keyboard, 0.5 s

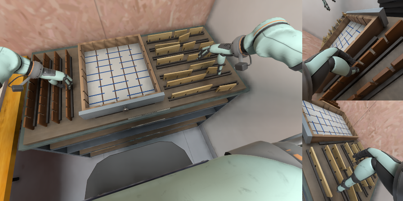R 239 396 357, 0 100 0, -65 0 76, 81, tips 13 -10 103, 18 89 104, 3 90 105. L -363 523 324, 0 100 0, -96 0 -28, 0, tips 13 -34 104, 19 -46 106, 4 -46 106. Base. Camera 587, 3 89 45, 100 -3 0

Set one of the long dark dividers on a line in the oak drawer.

L> r9 i1 e2
